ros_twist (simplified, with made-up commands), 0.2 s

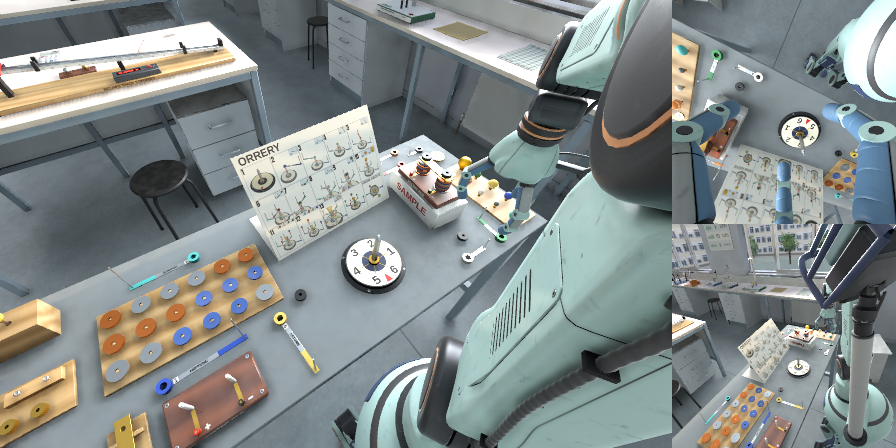R 175 -283 1146, 0 -1 -100, 8 100 -1, 101, tips 0 -63 147, 49 28 147, -49 28 147. Base. Camera 35 168 1540, 52 -35 -78, -55 -84 0

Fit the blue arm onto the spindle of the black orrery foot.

twist: {linear: {x: 0.164, y: 0.204, z: -0.039}, angular: {x: -0.03, y: -0.01, z: -0.07}}
gripper: {position: 0.083}
thumb: {thumb_x: 0.000, thumb_y: 0.026, thumb_z: 0.001}
index: {index_x: -0.027, index_y: -0.018, index_z: 0.001}
middle: {middle_x: 0.025, middle_y: -0.017, middle_z: 0.000}
cmd_vel: {linear: {x: 0.000, y: 0.000}, angular: {z: 0.00}}
